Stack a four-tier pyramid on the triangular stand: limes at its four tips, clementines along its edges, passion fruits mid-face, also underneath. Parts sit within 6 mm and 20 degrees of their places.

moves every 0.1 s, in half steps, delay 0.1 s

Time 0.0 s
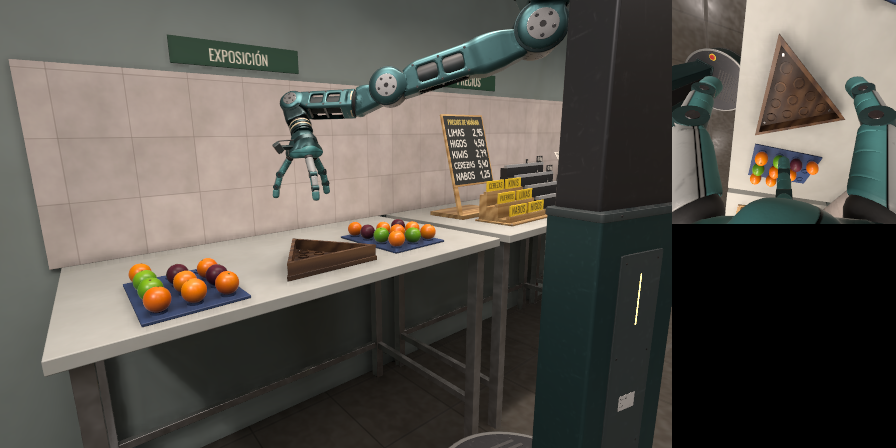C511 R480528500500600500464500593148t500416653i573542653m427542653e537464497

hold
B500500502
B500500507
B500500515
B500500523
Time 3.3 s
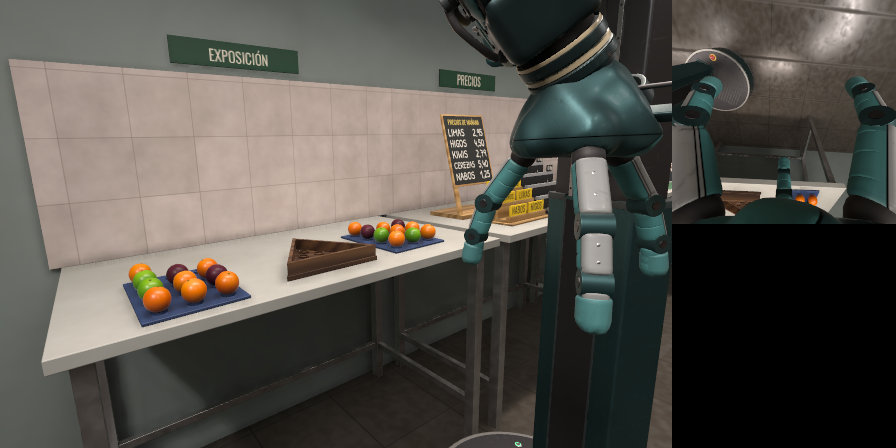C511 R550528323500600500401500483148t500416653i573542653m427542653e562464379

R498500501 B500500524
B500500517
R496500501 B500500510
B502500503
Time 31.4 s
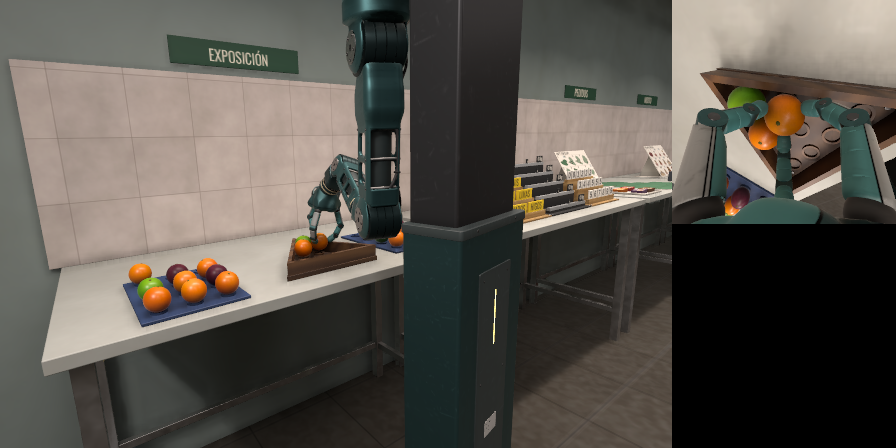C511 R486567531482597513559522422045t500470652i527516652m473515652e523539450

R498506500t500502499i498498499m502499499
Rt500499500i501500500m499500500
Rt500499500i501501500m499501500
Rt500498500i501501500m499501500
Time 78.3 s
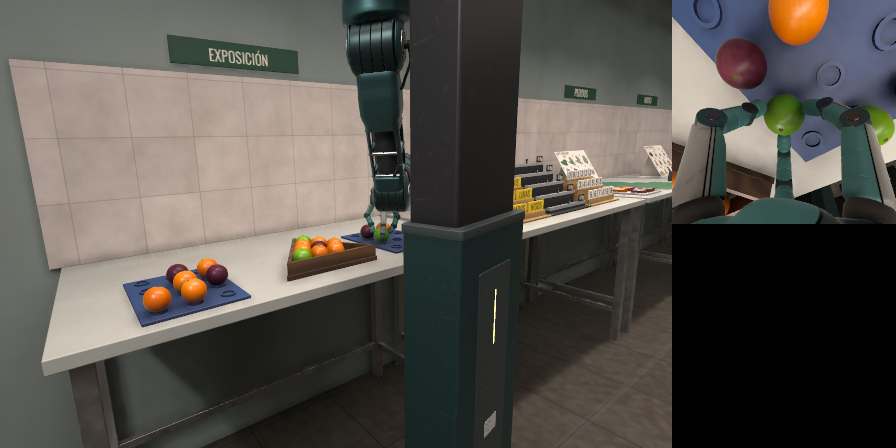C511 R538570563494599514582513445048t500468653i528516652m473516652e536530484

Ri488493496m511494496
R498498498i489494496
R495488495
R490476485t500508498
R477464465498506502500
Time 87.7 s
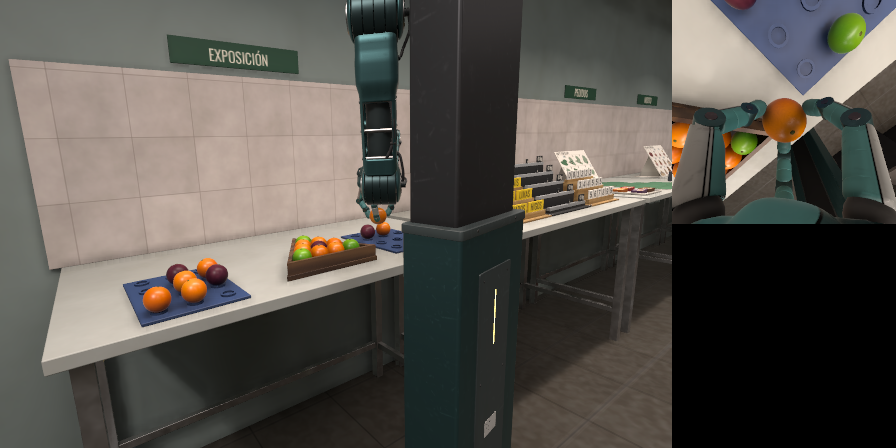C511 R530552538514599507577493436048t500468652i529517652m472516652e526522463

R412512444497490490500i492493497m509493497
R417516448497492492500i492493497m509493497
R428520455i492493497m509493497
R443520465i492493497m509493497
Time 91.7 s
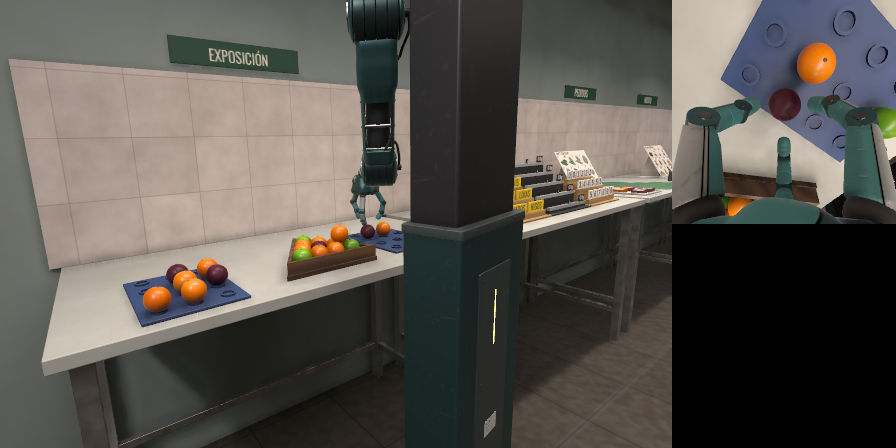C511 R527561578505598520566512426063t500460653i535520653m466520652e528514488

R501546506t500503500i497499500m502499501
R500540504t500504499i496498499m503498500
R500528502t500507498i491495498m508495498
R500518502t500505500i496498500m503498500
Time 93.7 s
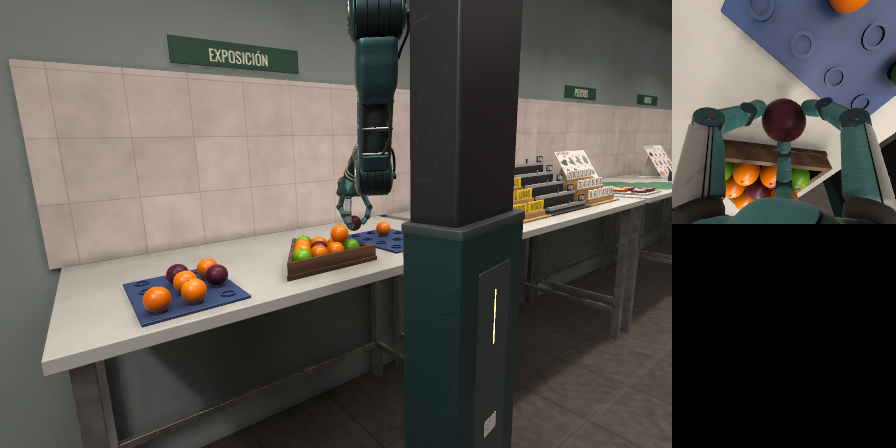C511 R512561559505600507569502428048t500468651i528516652m472516651e523519477

R436480419480496500500
R437488417480496498500
R438494419482496498500
R447504430488496499500
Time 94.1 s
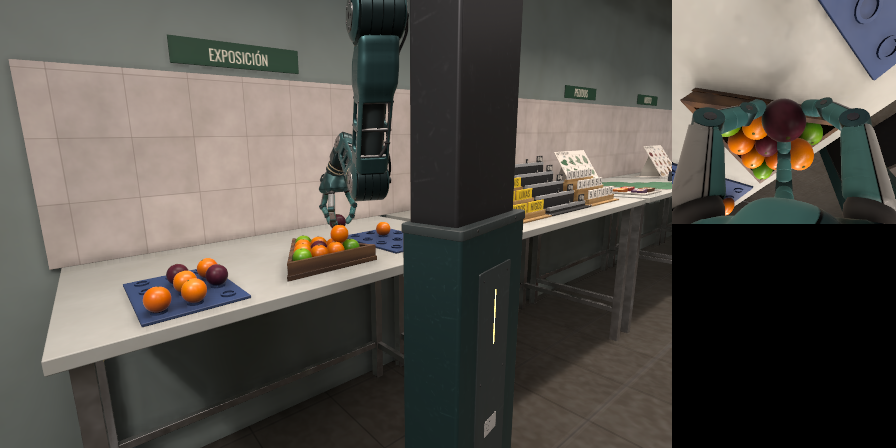C511 R499556540505600493572492431048t500468651i528516652m472516651e519521471

R461510442494498501500
R475514459
R487514475
R495512489
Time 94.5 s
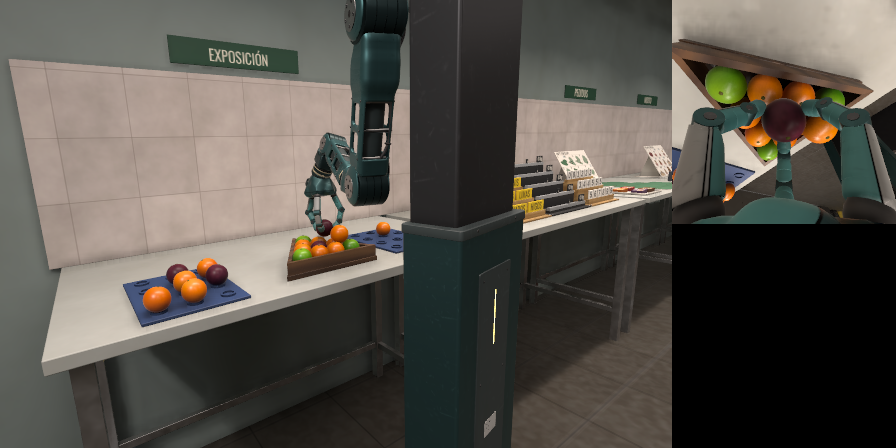C511 R490558527506599488573488432048t500468651i528516652m472516651e518522463

R499510494t500504499i493496498m507496498
Rt500501500i498499500m502499500
R500502500t500499500i501500500m499500500
Rt500499500i501501500m499501500
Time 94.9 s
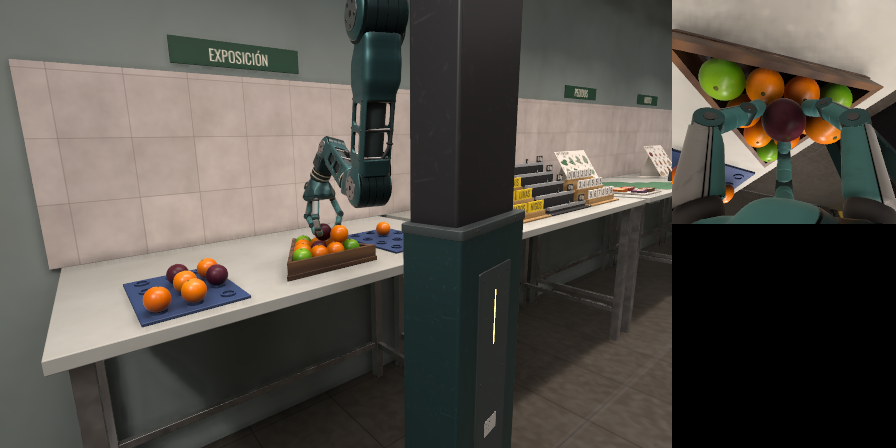C511 R489560525506599488573488432049t500467652i528516652m472516652e519523461

Rt500499500m499501500
hold
hold
hold
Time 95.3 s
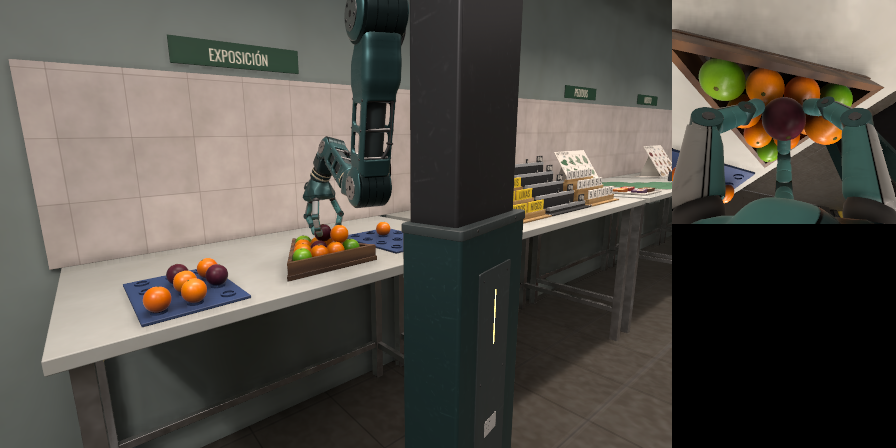C511 R489560525506599488573488432052t500465652i530517652m470517652e519523461

R500486502
R503470506t500498500i502501500m499501500
R512452515500502500500t500497500i503502500m497502500
R522440528502506502500t500497500i504502500
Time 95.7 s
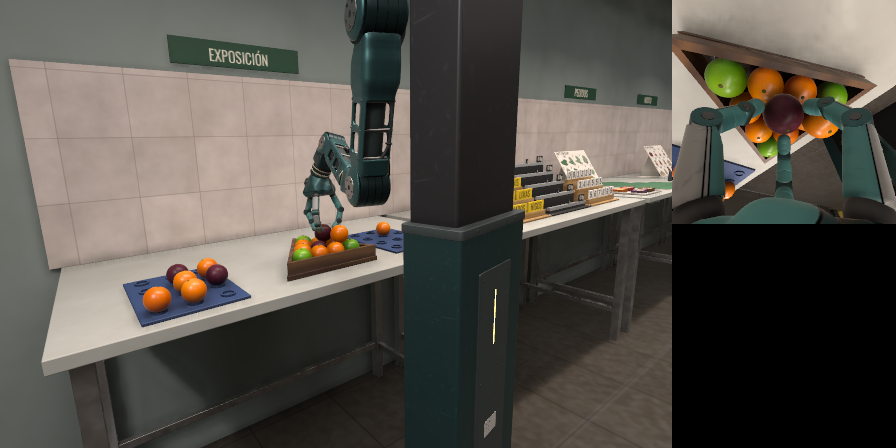C511 R490556526506599488573488432054t500464652i530518652m469518652e518522463

R538448548504510501500t500497500i503502500m497502500
R555464566504514501500
R566486574506518503500
R568502578508518503500
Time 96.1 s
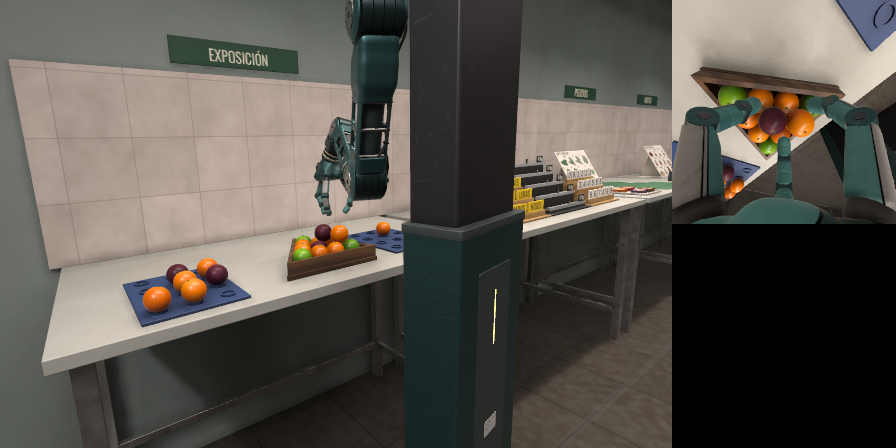C511 R499546538503600491567491426062t500461652i534520652m466520652e518520472

R568512578508518501500
R568518578508518501500
R566526576508518501500
R566528576508518503500
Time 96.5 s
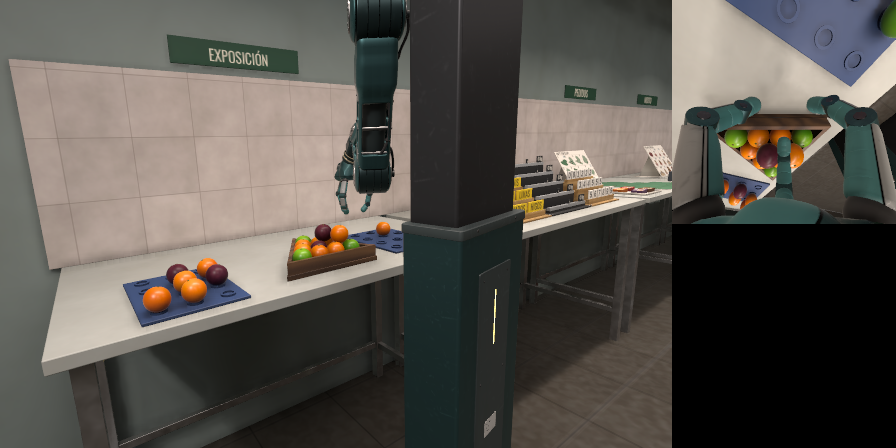C511 R514549555500600496556497417062t500461652i534520652m466520652e523517481

R566528574510518503500
R566530574510518501500
R564530577510516501500
R562528577508516503500
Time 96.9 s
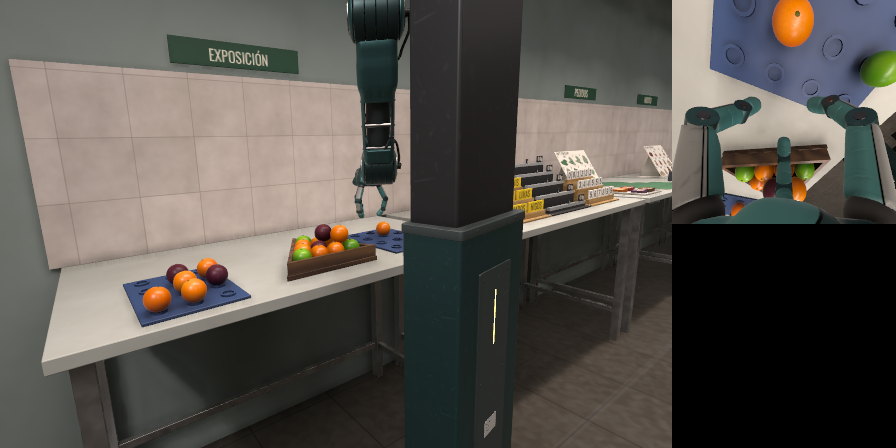C511 R528556572498600502544503410062t500461652i534520652m466520652e528513490

R559526571508514501500
R554522564506510499500
R538516546504506500500
R522512530
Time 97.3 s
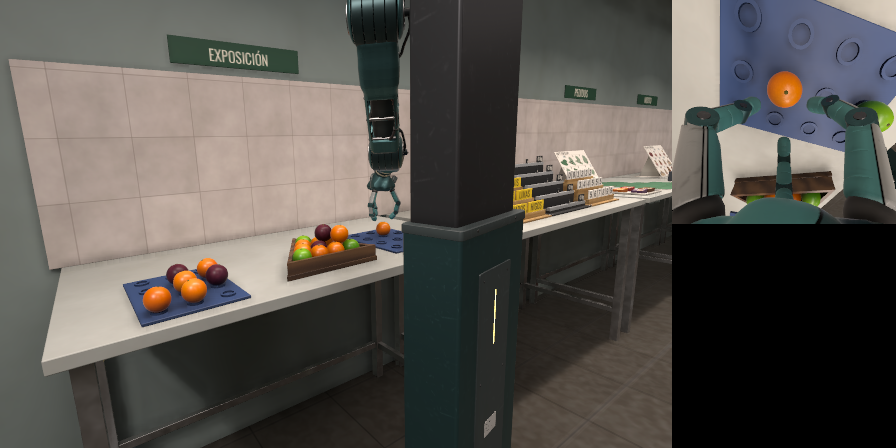C511 R541561587497600506535507407062t500461652i534520652m466520652e534504501

R510506513
R502500502502500500500
R498500498
hold
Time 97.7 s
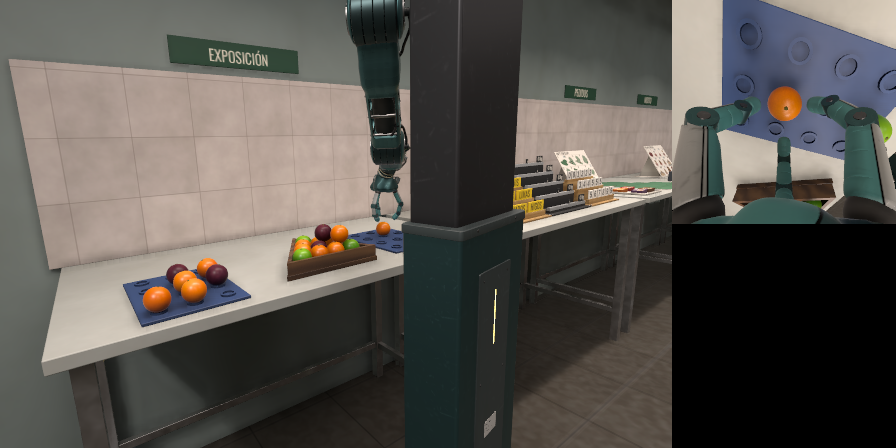C511 R543562589497600507535508407062t500461652i534520652m466520652e536501505

R498502500
R500510502
R500522502
R498532502
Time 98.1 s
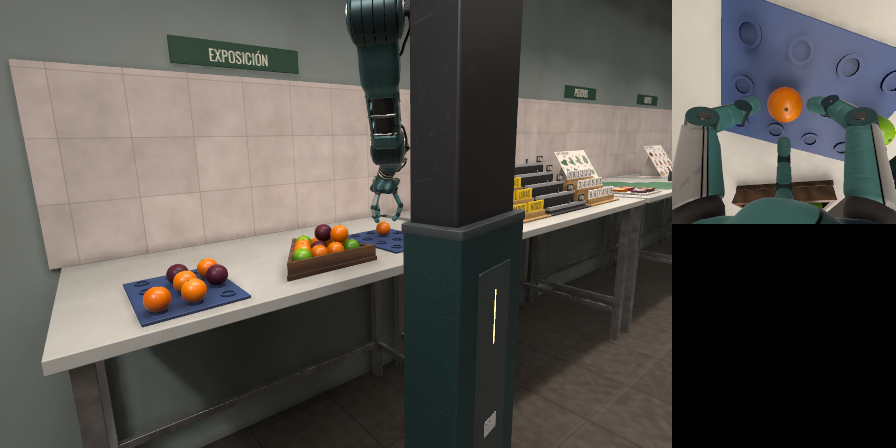C511 R543564590497600507535508407062t500461652i534520652m466520652e536501505

R498540500t500502500i498499500m502499500
R498536500i497498500m503498500
R500526500t500505499i492496498m507496498
R500516502t500503500i497498500m503498500
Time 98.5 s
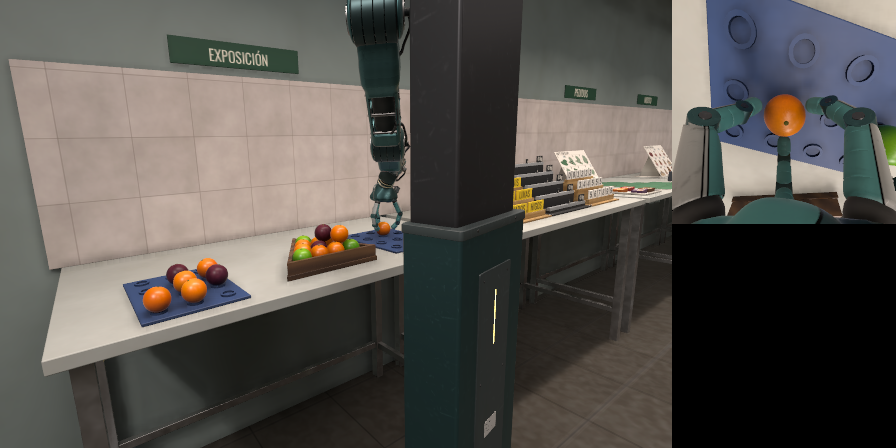C511 R542571590497600507535508407058t500462652i532518652m468519652e536499507

R500510500t500504501i497498501m503498501
Rt500503501i502501501m498501501
Rt500504500
Rt500501499i497498499m503499499
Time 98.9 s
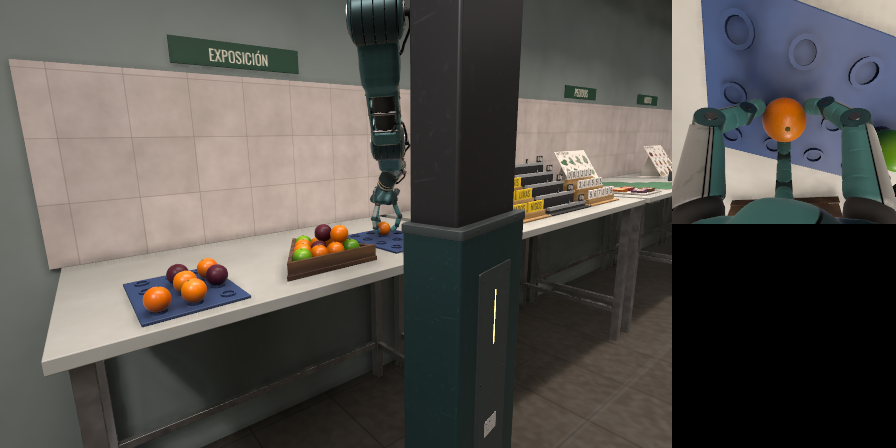C511 R542573590497600507535508407053t500467653i531518653m469518652e537498508

Rt500504499i492495498m508496498
Rt500507498i488493497m511493497
Rt500509498i488493497m511494497
R498498498i489493496
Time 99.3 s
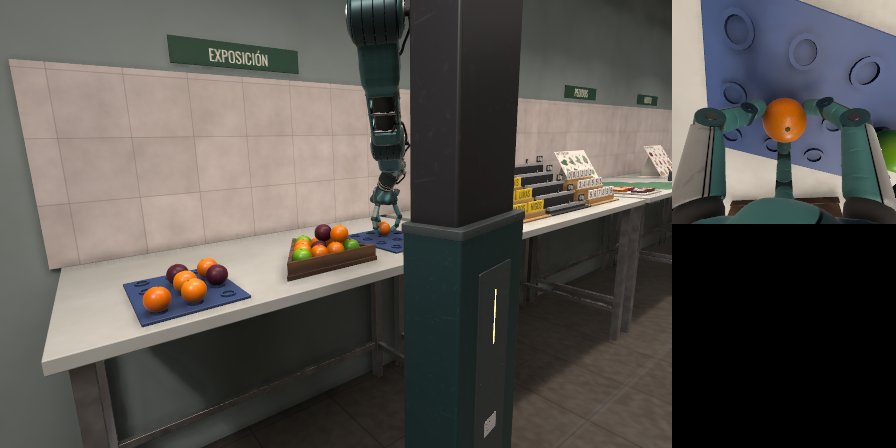C511 R542573590497600507535508407049t500468652i529517652m471517652e537498508

R494488497
R487474490m510494497
R468460472500494498500
R448452452500488498500
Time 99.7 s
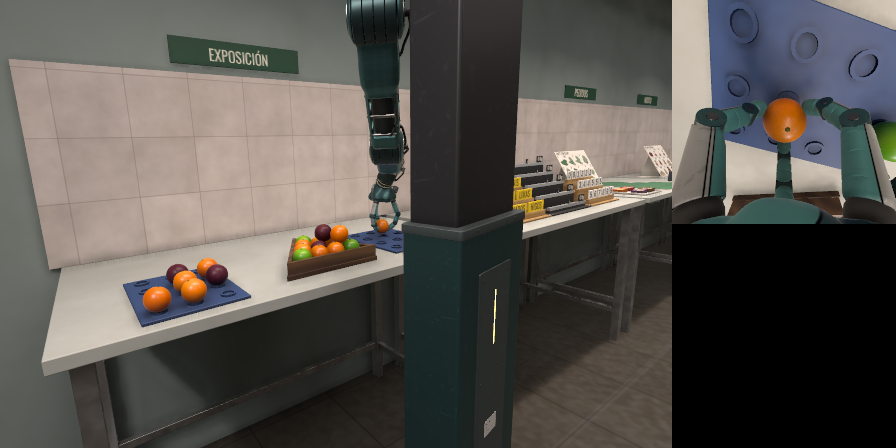C511 R540570588497600507535508407048t500469652i528516652m471516652e535501505

R432454440501482496500
R425458435501478494500
R419466431499476494500
R419472433499474494500
